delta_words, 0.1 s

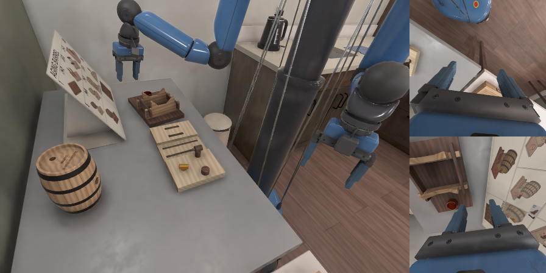R -267 352 769, -18 98 4, -77 -11 -63, 52. L 330 357 341, -7 99 -10, 80 0 -60, 94. Base. Camera 515, 6 63 78, 100 -9 0

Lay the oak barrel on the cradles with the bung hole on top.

R left 9 up 26 near 47 tipnear 3 cw 6 tipleft 3 L right 0 B500500500
